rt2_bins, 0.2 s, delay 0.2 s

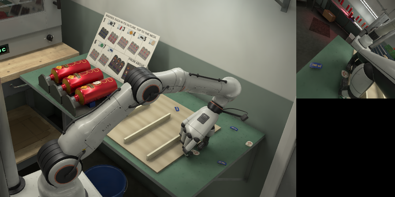R 604 -75 -2, -3 10 -99, -100 -10 2, 20, tips 24 38 154, 24 96 156, 9 62 106, -14 57 94, -31 55 85. Base. Camera -243 -779 949, 53 65 -55, 80 -60 7

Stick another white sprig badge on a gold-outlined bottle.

0 128 128 128 128 128 128 255 129 136 125 129 120 125 128 127 125 128 128 126 128 128 126 128 128 128
